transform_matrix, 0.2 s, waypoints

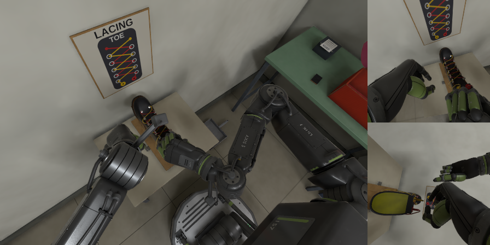R 452 16 259, 74 -38 -56, 54 83 16, 5, tips 18 32 106, 18 61 107, 6 43 74, -10 40 66, -21 39 59. L 497 109 280, -8 -31 -95, -98 -16 13, 5, tips 16 -32 124, 16 -62 125, 6 -43 74, -10 -41 66, -22 -39 59. Base. Camera 314 154 800, 27 -34 -90, -62 -78 11
right matrix: -0.403 0.538 0.740 0.452 0.417 0.828 -0.375 0.016 -0.815 0.157 -0.558 0.259; gripper: 0.005; thumb: 0.018 0.032 0.106; index: 0.018 0.061 0.107; middle: 0.006 0.043 0.074; ring: -0.010 0.040 0.066; little: -0.021 0.039 0.059
left matrix: 0.192 -0.978 -0.077 0.497 -0.936 -0.159 -0.313 0.109 0.294 0.132 -0.947 0.280; gripper: 0.005; thumb: 0.016 -0.032 0.124; index: 0.016 -0.062 0.125; middle: 0.006 -0.043 0.074; ring: -0.010 -0.041 0.066; little: -0.022 -0.039 0.059
base: 0.000 0.000 0.000

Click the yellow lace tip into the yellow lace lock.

right matrix: -0.404 0.645 0.648 0.459 0.659 0.697 -0.283 0.018 -0.634 0.313 -0.707 0.273; thumb: 0.018 0.033 0.106; index: 0.018 0.061 0.108
left matrix: 0.062 -0.998 -0.023 0.478 -0.838 -0.040 -0.544 0.175 0.542 0.053 -0.839 0.270; gripper: 0.006; thumb: 0.015 -0.031 0.125; index: 0.015 -0.062 0.125; middle: 0.006 -0.043 0.073; ring: -0.010 -0.041 0.065; little: -0.021 -0.039 0.059
